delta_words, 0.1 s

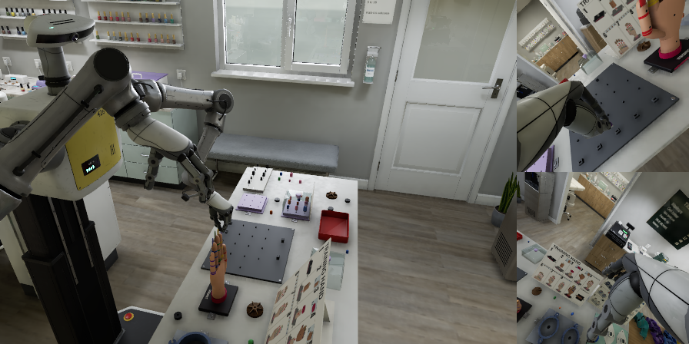R -155 378 609, 0 100 0, 97 0 -24, 104, tips 9 -10 133, 25 112 135, 7 113 135, -11 113 131. L -135 882 1113, 0 100 0, -93 0 36, 0, tips 18 -46 134, 18 -58 135, 7 -48 68, -11 -46 61. Base. Camera 951, 1 49 87, 100 -1 0

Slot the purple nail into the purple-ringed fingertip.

R right 0 tipaway 0 L right 12 up 18 near 22 tipaway 0t503474488i504527486m500500500r500499499 B500500500
